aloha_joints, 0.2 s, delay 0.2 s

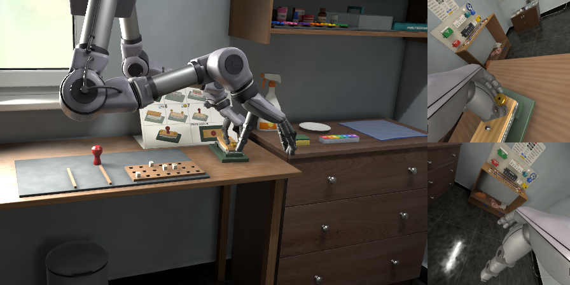R joints -19 28 129 16 -71 18, 384 -348 1072, 0 0 -100, 100 0 0, 96, tips 15 -12 123, 26 105 124, 5 106 125, -16 106 122, -40 102 103. L joints 1 17 80 40 -53 -40, 455 343 872, -2 0 -100, -88 48 2, 28, tips 14 -26 124, 22 -68 126, 5 -68 125, -12 -42 56, -28 -39 51. Torso joints 668. Base. Camera 81 -1423 1413, 16 94 -29, 99 -15 6
[0.025, 0.300, 1.404, 0.706, -0.923, -0.706, 0.29, 0.014, -0.026, 0.124, 0.022, -0.068, 0.126, 0.005, -0.068, 0.125, -0.012, -0.042, 0.056, -0.028, -0.039, 0.051, -0.326, 0.491, 2.259, 0.285, -1.244, 0.321, 1.00, 0.015, -0.012, 0.123, 0.026, 0.105, 0.124, 0.005, 0.106, 0.125, -0.016, 0.106, 0.122, -0.040, 0.102, 0.103, 0.668, 0.000, 0.000, 0.000]

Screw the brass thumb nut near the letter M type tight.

[-0.046, 0.097, 1.400, -0.167, -0.748, 0.442, 0.28, 0.015, -0.026, 0.124, 0.022, -0.068, 0.126, 0.005, -0.068, 0.125, -0.012, -0.041, 0.062, -0.028, -0.038, 0.056, -0.326, 0.487, 2.259, 0.283, -1.244, 0.319, 1.00, 0.015, -0.012, 0.123, 0.026, 0.105, 0.124, 0.005, 0.106, 0.125, -0.016, 0.106, 0.122, -0.040, 0.102, 0.103, 0.668, 0.000, 0.000, 0.000]
